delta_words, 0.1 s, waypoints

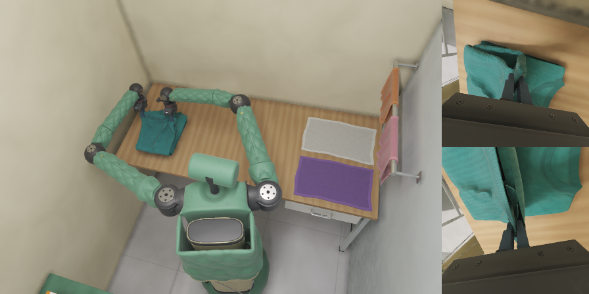R -491 1709 1329, -5 98 -20, 24 20 95, 7. L -696 1710 1381, -5 98 -19, 24 20 95, 8. Base. Camera 2698, -8 84 54, 100 10 0

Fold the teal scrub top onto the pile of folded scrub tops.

R right 10 down 39 away 37 tipaway 1 close 2 L right 9 down 38 away 36 tipnear 1 close 3 B500500500
